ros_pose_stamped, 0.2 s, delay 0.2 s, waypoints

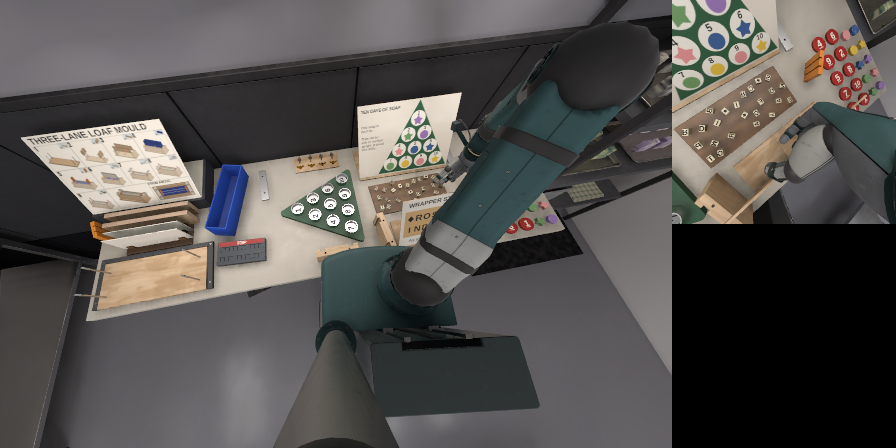R 413 -214 222, -26 59 -76, 25 -72 -65, 22, tips 15 20 124, 15 72 125, 6 44 74. Base. Head -3 68. Camera -3 170 893, 37 -2 -93, -5 -100 0
pose: {position: {x: 0.4128, y: -0.2138, z: 0.2220}, orientation: {x: -0.924, y: -0.164, z: 0.081, w: 0.336}}
gripper: {position: 0.0223}
thumb: {thumb_x: 0.0152, thumb_y: 0.0204, thumb_z: 0.1245}
index: {index_x: 0.0153, index_y: 0.0717, index_z: 0.1254}
middle: {middle_x: 0.0062, middle_y: 0.0437, middle_z: 0.0744}
base: {forward: 0.0000, left: 0.0000, turn_left: 0.000}
head: {pan: -0.046, tilt: 1.187}

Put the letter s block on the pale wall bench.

pose: {position: {x: 0.4216, y: -0.1898, z: 0.1620}, orientation: {x: -0.920, y: -0.157, z: 0.093, w: 0.347}}
gripper: {position: 0.0195}
thumb: {thumb_x: 0.0154, thumb_y: 0.0225, thumb_z: 0.1242}
index: {index_x: 0.0155, index_y: 0.0713, index_z: 0.1251}
middle: {middle_x: 0.0062, middle_y: 0.0437, middle_z: 0.0741}
